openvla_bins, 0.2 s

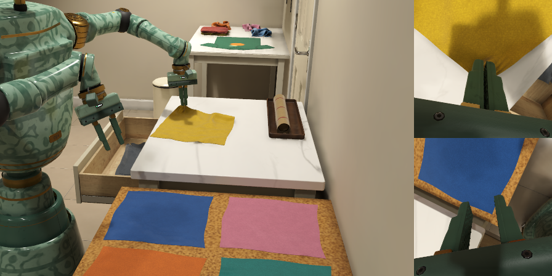R -245 13 1236, 34 91 24, -86 40 -32, 28. L -90 -141 1848, 6 92 38, -99 11 -13, 2. Base. Camera 1461, 2 -92 -38

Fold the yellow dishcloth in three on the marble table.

128 128 128 128 128 128 65 130 135 112 128 131 129 10 125 139 131
